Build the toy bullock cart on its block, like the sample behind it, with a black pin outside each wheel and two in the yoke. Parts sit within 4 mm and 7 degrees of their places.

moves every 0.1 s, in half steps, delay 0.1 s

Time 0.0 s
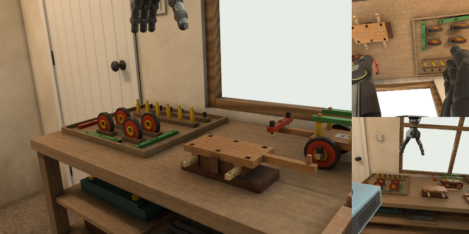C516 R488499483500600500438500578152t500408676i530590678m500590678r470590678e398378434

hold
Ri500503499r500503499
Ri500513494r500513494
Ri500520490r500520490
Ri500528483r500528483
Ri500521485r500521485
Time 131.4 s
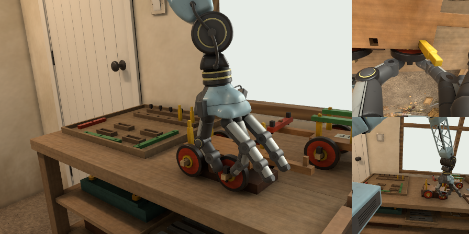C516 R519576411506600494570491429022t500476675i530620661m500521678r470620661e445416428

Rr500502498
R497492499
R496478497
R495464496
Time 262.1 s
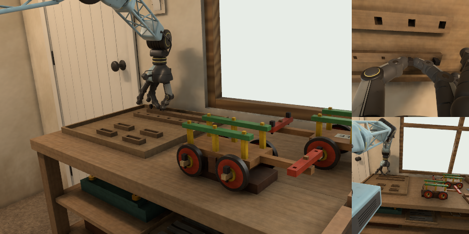C516 R478581593494600505427492568006t500485675i530605671m500514677r470605671e436465495

R499446498i500496502r500495502e504470486
R507448484500506500500e508462477
R518454463498514501500r500496501
R532460434497526502500i500498500r500496502
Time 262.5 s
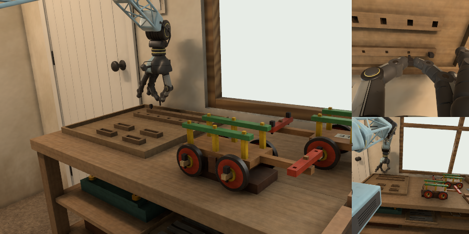C516 R479571592495600506428492569006t500485675i530599675m500514677r470598675e436458492

R544466409497538502500
R553472393497546502500i500497501
R557474384497552502500
R558478381494556501500
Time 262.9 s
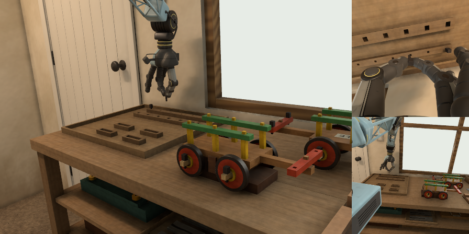C516 R487564575496600505447493585006t500485675i530596675m500514677r470595676e440445480

R559480380494558501500
R559482380494560501500
R559484380496562500500
R558484381496562500500e506462444
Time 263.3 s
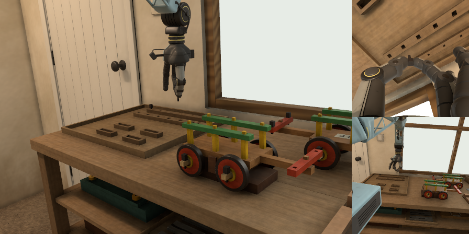C516 R499560550497600503487496599006t500485675i530595676m500514677r470594677e442433467

R558486381496564500500e505466447
R558486381496564500500e504470454
R557488384495564498500e502474458
R555490385495564498500e502480462
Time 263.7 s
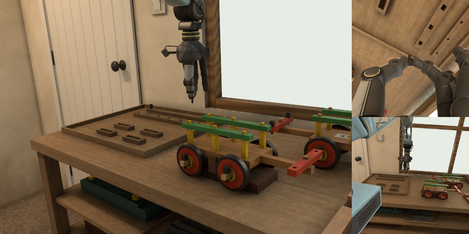C516 R512557525498600502533498595006t500485675i530595676m500514677r470594677e443425456

R557490384496564497500
R557490384496564497500
R555490385496564497500
R556492387496564497500
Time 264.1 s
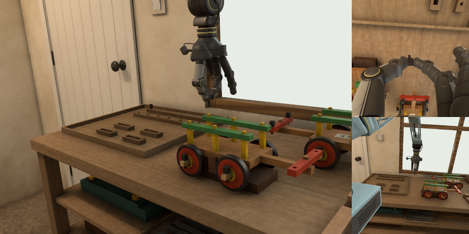C516 R523555501500600500572500569006t500485675i530595676m500514677r470594677e443421448

R557492384498564497500
R558494381498564497500
R558494381498564497500
R558496381498564497500
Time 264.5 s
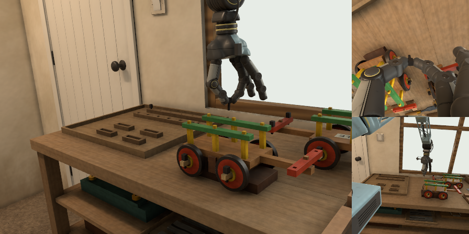C516 R535553476502600498596499529006t500485675i530595676m500514677r470594677e445420442

R559496380500562496500
R558498378499560494500
R558498378499560494500
R558502381500558496500
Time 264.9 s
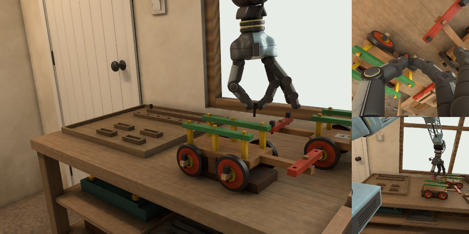C516 R548552451503600497599496483006t500485675i530595676m500514677r470594677e448423435

R558502381500554496500
R556506387500550496500
R550508397500544496500
R541514413500534496500
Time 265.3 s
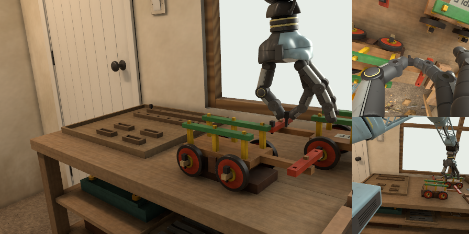C516 R560553427504600495584494446006t500485675i530595676m500514677r470594677e454431427

R534518429498526497500
R523522455498516497500
R511526478
R503520494
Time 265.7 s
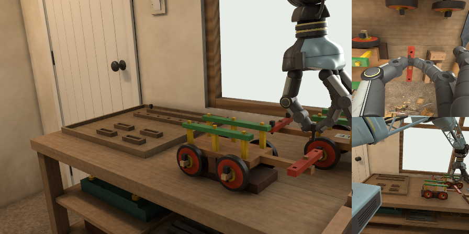C516 R567556411505600494571492430006t500485675i530595676m500514677r470594677e459439422

hold
R500502500
hold
hold
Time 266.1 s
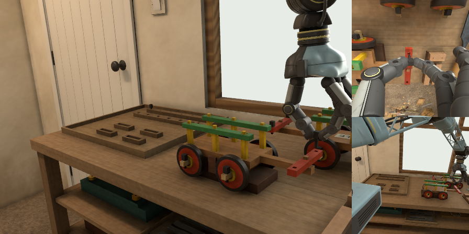C516 R567559410506600494571492430006t500485675i530595676m500514677r470594677e459441421

R501502502
R502506503500502500500
R502510503
R501510502
R498510501
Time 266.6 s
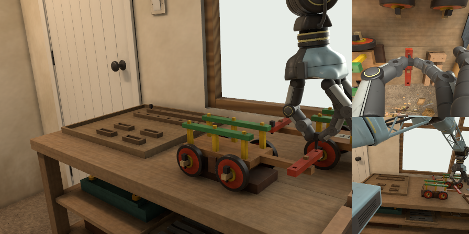C516 R568560411505600494570492430006t500485675i530595676m500514677r470594677e460442422

R498510501
R500512500e503506489
R500512500e503506489
R499512498e503506496
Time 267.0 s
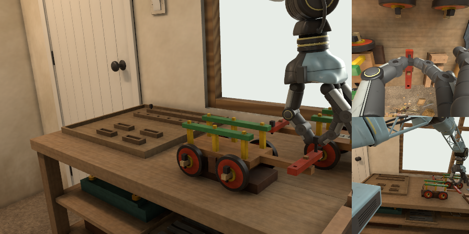C516 R568563411506600494571492430006t500485675i530595676m500514677r470594677e460443421

R498512501
R501512502
R500512500
R500508500
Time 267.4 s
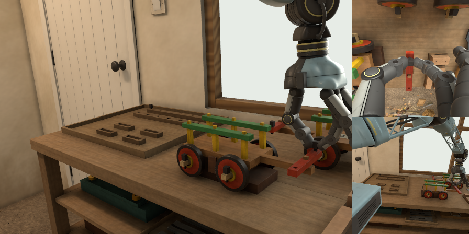C516 R568565411505600494570492430006t500485675i530595676m500514677r470594677e461444421

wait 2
Rt500517493m500475488
Rt500508497m500487495
Rt500499500m500499500
Rm500501500
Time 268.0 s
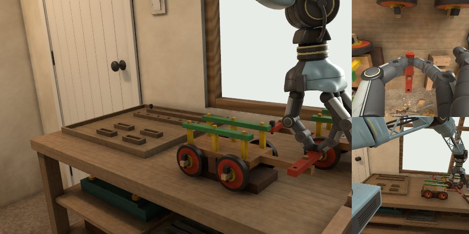C516 R568566411506600494570492430006t500484675i530595676m500514677r470594677e461445421

hold
Rt500500499m500500499
Rt500499499m500501499
Rt500495500i500504498m500505500r500504498
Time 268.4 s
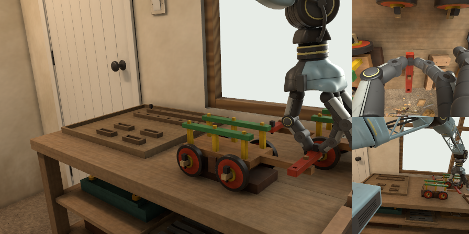C516 R568566411506600494570492430010t500483675i530595676m500516678r470594677e461445421

Rt500493500i500515492m500506500r500516491
Rt500495501i500517491r500517491
Ri500516490m500502500r500516490
Ri500515489r500515489
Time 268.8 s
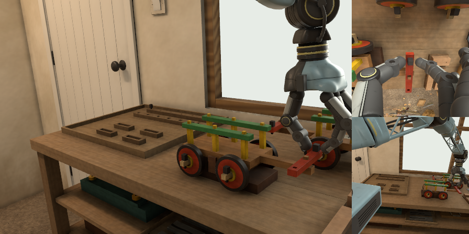C516 R568566411506600494570492430021t500477675i530607670m500521677r470607670e461445421

Ri500512490r500512490
Ri500509493r500509493
hold
hold
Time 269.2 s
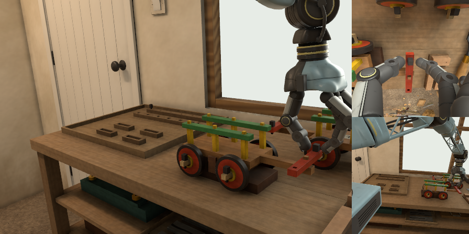C516 R568566411506600494570492430022t500476676i530623658m500522678r470623659e461445421

R500490500
R500476500
R500462500
R499454498r500500499
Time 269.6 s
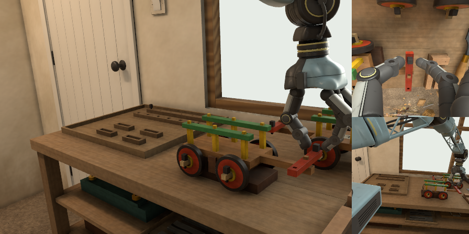C516 R568564411506600494570492430022t500476676i530625657m500522678r470624657e460444421

R492456514501494502500
R481462536501488502500r500501499
R467474564499478503500r500503497
R455482587499466503500r500503497
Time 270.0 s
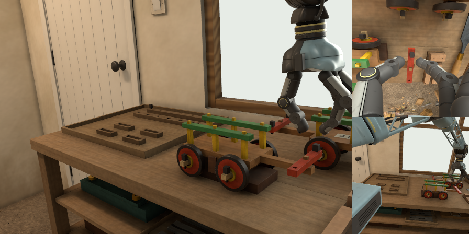C516 R566556414505600495573492432022t500476676i530625657m500522678r470621661e458437422

R444490605500458504500r500505496
R441492613500454504500
R440496618498450505500
R438500619498446505500r500503497
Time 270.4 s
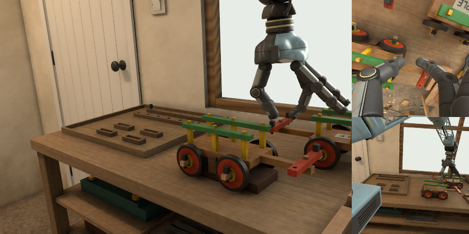C516 R555553434505600496589494456022t500476676i530625657m500522678r470622659e452427430

R437502617500444504500
R440502618500444504500
R437504617501444506500r500503497
R438504619501442506500
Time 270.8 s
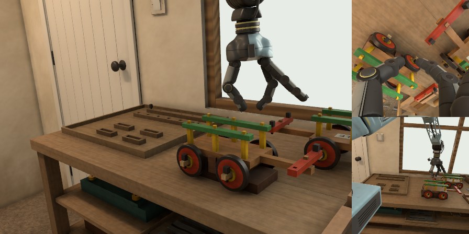C516 R542553459504600496600496494022t500476676i530625657m500522678r470622659e446421438

R440504618502440503500
R439506616502440503500
R437508617502438503500e491498525
R439508616502438503500
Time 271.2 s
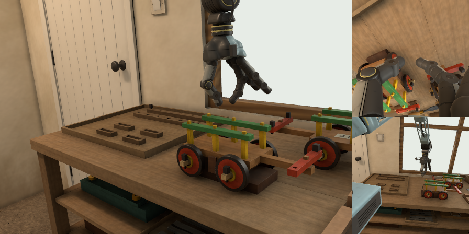C516 R530554484502600498593499537022t500476676i530625657m500522678r470622659e442419446

R440508618502438503500
R438510619503438505500
R438510619504438503500
R441510615504438503500
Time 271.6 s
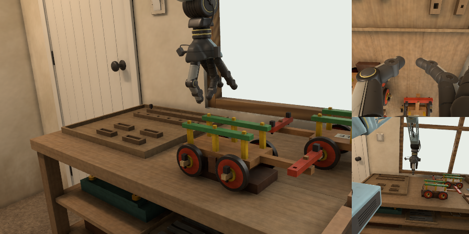C516 R517556509500600499567501574022t500476676i530625657m500522678r470622659e441420453

R439510616504438503500
R437514617504438503500
R439514616505440502500
R439514616505442502500
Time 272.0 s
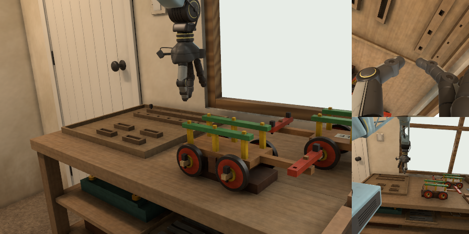C516 R504559533498600501527500596022t500476676i530625657m500522678r470622659e440425462

R439514616504442500500
R439516616504442500500
R439516616504444500500e497552552
R439518616504446500500
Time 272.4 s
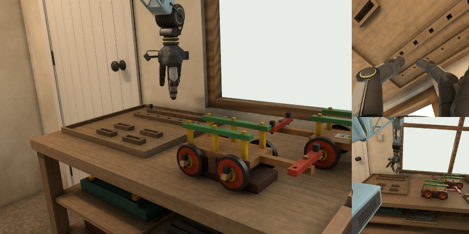C516 R491561558497600503484497599022t500476676i530625657m500522678r470622659e439433473

R439520616506448499500
R439522616506450499500
R443522607506454499500
R450524596504460500500
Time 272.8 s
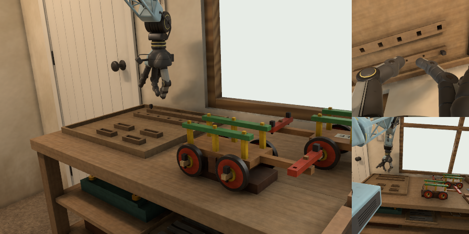C516 R478566582495600504448494585022t500476676i530625657m500522678r470622659e437446486

R456524582504468500500
R464526568504476500500
R477528545503484498500
R489528522
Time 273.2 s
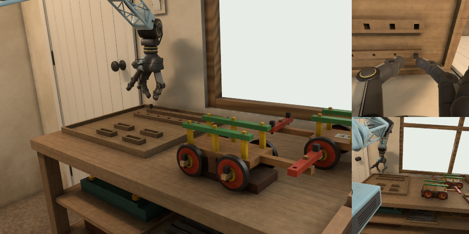C516 R469571600494600505429492570022t500476676i530625657m500522678r470622659e431459497

R495520507
hold
hold
hold
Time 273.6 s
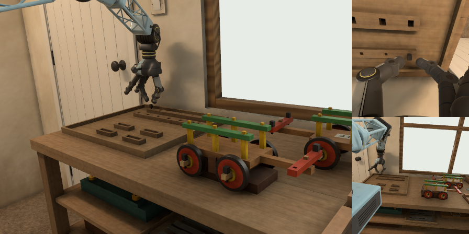C516 R467575603495600505427492568022t500476676i530625657m500522678r470622659e430463500

hold
R501514502
R502528503
R501536502
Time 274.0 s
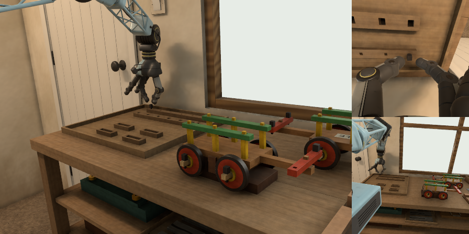C516 R467577603495600506427492568022t500476676i530625657m500522678r470622659e430463500

R500528500
R500514500
R501504502500500500500
hold
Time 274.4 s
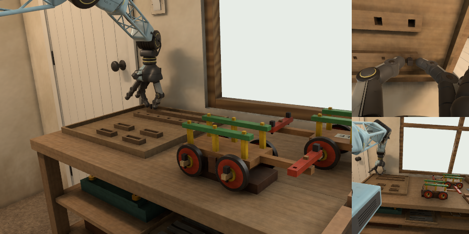C516 R468581604495600506427492568022t500476676i530625657m500522678r470622659e430467501

Rt500502500r500503498
Rt500505500m500496501
Rt500505500
Rt500505500m500496500
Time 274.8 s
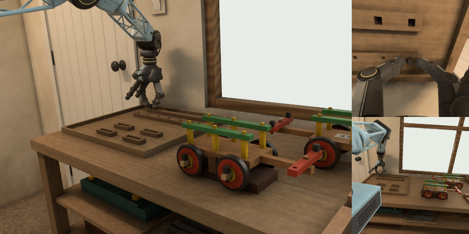C516 R468581604494600505427492568018t500479676i530625657m500520678r470624658e430468502

Rt500505500m500494500
Rt500505500m500494500
Rt500505500m500495500
Rt500504498m500494497r500499501
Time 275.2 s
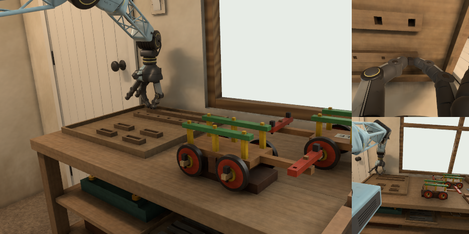C516 R468581604494600505427492568009t500483676i530625657m500516679r470625657e430468502

Rt500510495i500497503m500483492r500494505
Rt500516492i500493506m500473486r500493506
Rt500518492i500491508m500472486r500492506
Rt500518492i500492506r500492506
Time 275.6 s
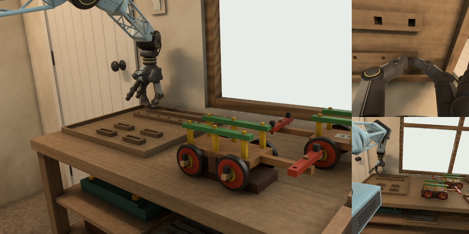C516 R468582604494600505427492568006t500485675i530620661m500514678r470619662e430468502

Ri500492506r500492506
Ri500494505r500492505
Rr500492505
R499496498i500499500r500492505
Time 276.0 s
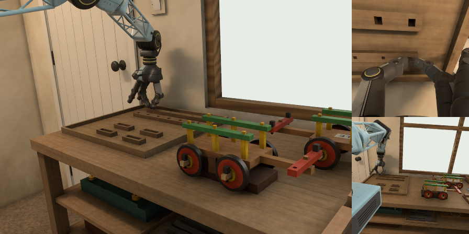C516 R468582604494600505427492568006t500485675i530609670m500514678r470609669e430468502

R499482498i500498501r500492505
R500464500i500495503r500492504
R501450502i500494503r500493504
R503444496r500494503
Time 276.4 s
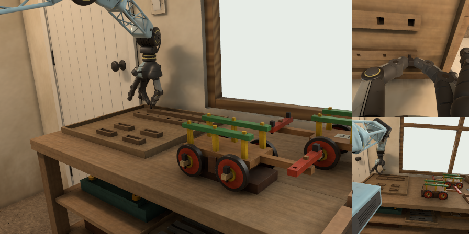C516 R467577604495600506427492568006t500485675i530605672m500514678r470600674e430465501

R510448474498508501500i500496502
R521452447498518501500i500495502
R532458418498530501500e530426438
R539460398497538502500i500496502
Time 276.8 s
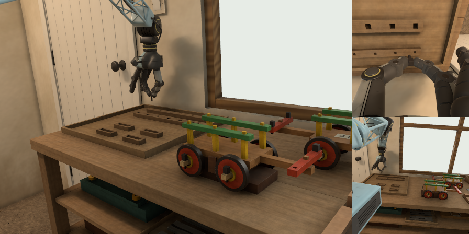C516 R470567597495600505433493574006t500485675i530599675m500514678r470595676e431455496

R543464384497542502500i500497501
R546468381497546502500
R545470379495548503500
R548472377494550501500
